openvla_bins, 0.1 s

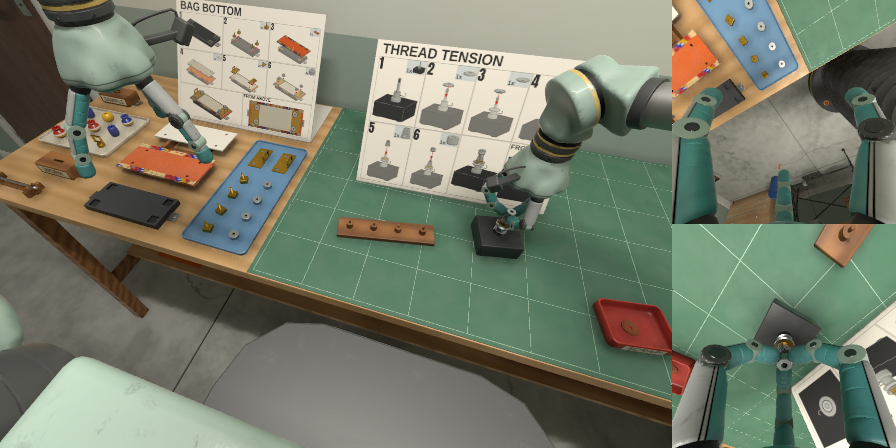R 322 -14 594, 0 64 77, 12 -76 63, 13, tips 0 -15 133, 13 7 133, -12 7 133. L -250 -111 432, 0 64 77, 95 25 -21, 142, tips 0 82 147, 71 -41 147, -71 -41 147. Base. Camera 1332, 0 -64 -77

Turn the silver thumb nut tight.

128 128 128 128 128 128 0 128 129 128 126 127 127 130 127 127 128 128 128 128 128 128 255 128 128 128 128 128 128 128 128 128 128 128 128
